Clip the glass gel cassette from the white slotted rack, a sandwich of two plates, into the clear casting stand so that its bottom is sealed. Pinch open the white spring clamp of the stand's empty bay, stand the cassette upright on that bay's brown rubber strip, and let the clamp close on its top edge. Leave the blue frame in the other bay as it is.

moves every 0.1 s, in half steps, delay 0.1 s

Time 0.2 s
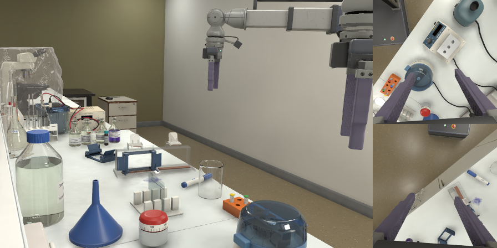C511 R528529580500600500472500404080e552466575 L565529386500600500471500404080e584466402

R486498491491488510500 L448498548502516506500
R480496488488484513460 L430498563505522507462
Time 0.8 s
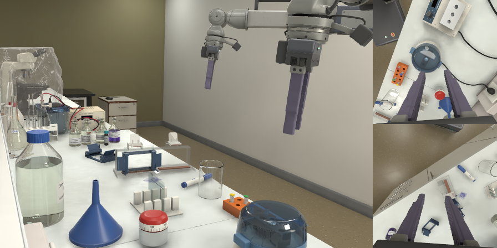C511 R522528576488598487488486402036e554466578 L546529404494600505451501413036e573466413

R477486490488484520500 L424496576507524508500
R475484490488484520500 L425494578507524508500
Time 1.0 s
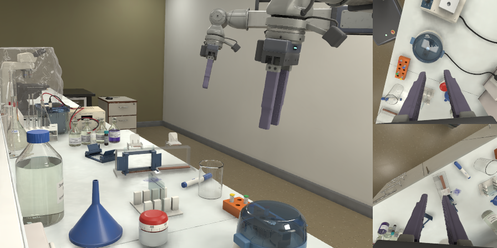C511 R520527575482597482494481402029e555466579 L538529411492599508444502417036e567466417

R477484490490486519500 L428494579507522508500
R475482490491486521500 L428494579507522508500
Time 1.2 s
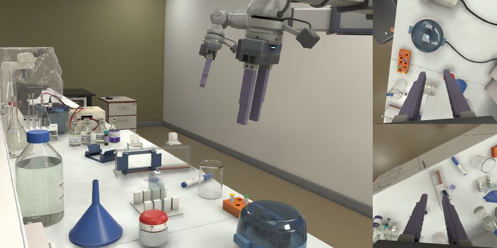C511 R517526574477595477501477403029e556466581 L530528419490599511437502422036e561466422

R476480492491486521500 L429494578507522508500
R476478494492488523500 L430492580508522510500
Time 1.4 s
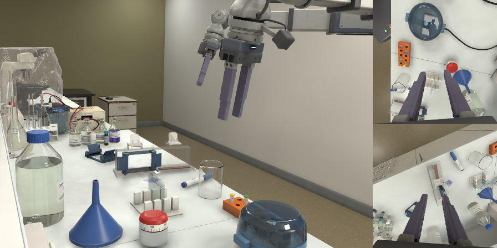C511 R514524572471592473508475404029e556466582 L523528428489598514431502428036e555466426

R477476496492488523500 L430492580508520510500
R477476496493488522500 L430492580507520508500
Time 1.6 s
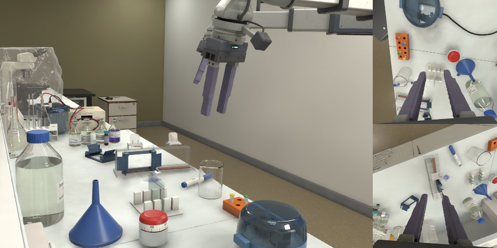C511 R512522572465589469514473405029e557466584 L515528436487598517426502433036e549466431

R476474499494490524500 L431492582507520508500
R476472499494490524500 L431492582507520508500
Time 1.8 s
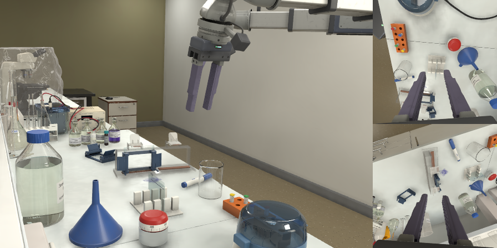C511 R509520571460585466520472406029e558466585 L508527444486597521421501439036e543466436

R478472500494490524500 L435492581507518508500
R477470502496492523500 L435490581509518507500
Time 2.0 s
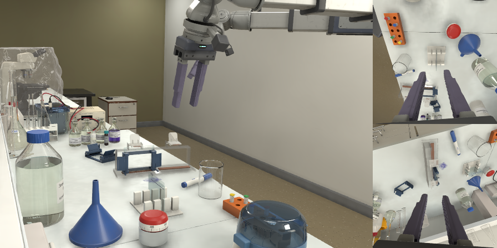C511 R507517571454581462526472408029e559466587 L501526452485596524417501444036e537466441

R480474503497494520500 L445492570508516505500
R486478503498496516500 L460492552506510504500
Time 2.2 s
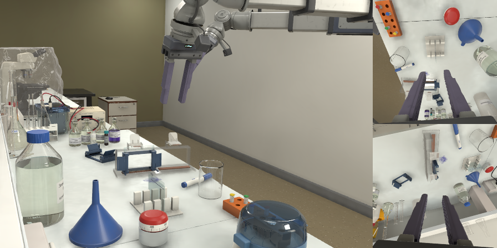C511 R504514572449576460531473409029e560466588 L494526461484595528413500450036e530466446

R494486502 L479494529503506503500
hold
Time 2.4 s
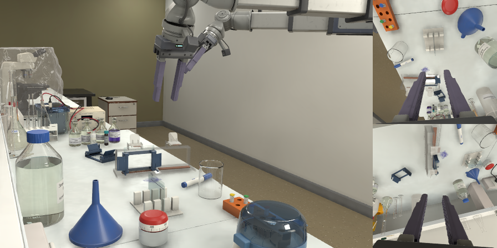C511 R503512572446573459533474409029e560466589 L490525465484594530412500453036e526466449

R502496499 L501496502
hold
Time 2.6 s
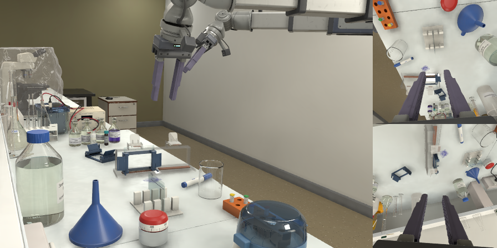C511 R503512572446573459533474409029e560466589 L490525466484594530412500453036e525466450

hold
hold
L502498499
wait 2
R503498501
R503504501e503506501 L500504500e500506500
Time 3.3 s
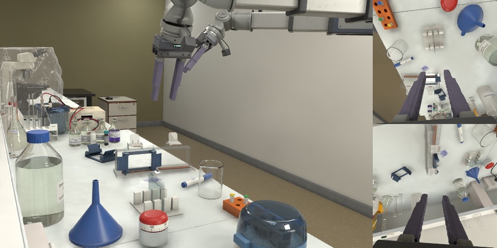C511 R503512572446573459533474409029e560466589 L490525466484594530412500453036e525466450

R503514501e502518499 L500516500e500518500
R502528499e502530499 L502528499e500530500
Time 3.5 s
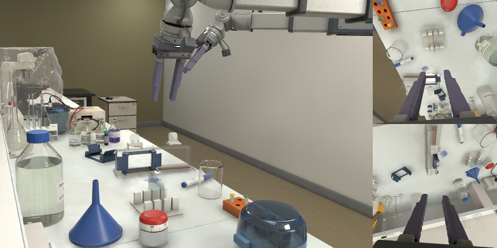C511 R503513572446573459533474409029e561467589 L490526466484594530412500453036e525467450

R502538499e500540500 L503540501e501540502
R502548499e497546499 L503550501e499546503
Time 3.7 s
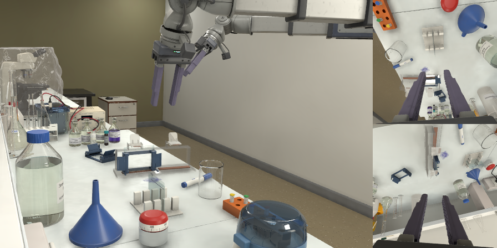C511 R503516572446573459533474409029e561469589 L490529466484594530412500453036e525469450

R502558499e495548498 L501558502e496548506
R500556500e495546498 L500558500e496546506
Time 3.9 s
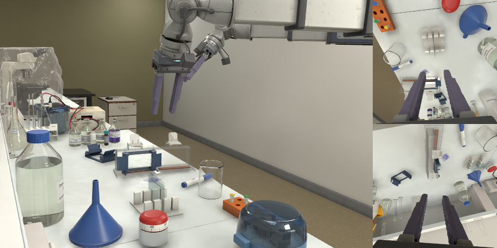C511 R503522572446574459533474409029e561474589 L490535466484594530412500453036e525474450

R501552502e497546499 L502554499e498546501
R503552501498500505500e500546500 L502556499e500546500
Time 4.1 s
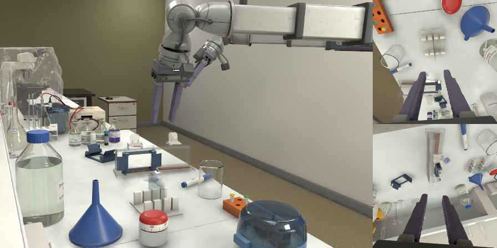C511 R503527572447574460533474409029e560479589 L490540466485595529412500453036e524479451

R503550501e500546500 L502554499e500546500
R502552499e497546499 L501556502e499546503
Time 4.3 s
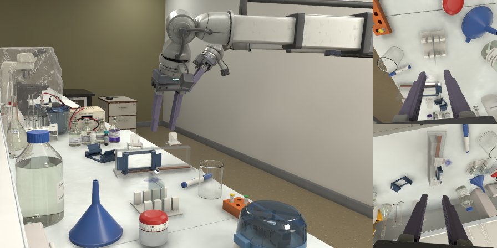C511 R503532572446574460533475409029e560484589 L490545466485595529412500453036e524484451

R500552500e498546501 L503556501e499546503
R502552499e498546501 L503554501e500546500
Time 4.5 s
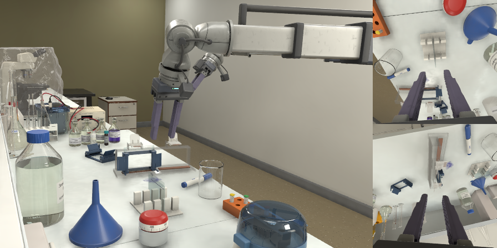C511 R503537572446574460533475409029e560489589 L490550466485595529412500453036e524489451

R503552501e498546501 L502554499e500546500
R503552501e498546501 L500554500e498546501
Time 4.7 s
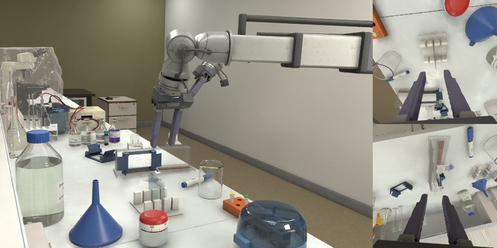C511 R503542572446574460533475409029e560494589 L490555466485594529412500453036e524494451

R500552500e496546501 L500556500e498546501
R500552500e498546501 L502554499e498546501
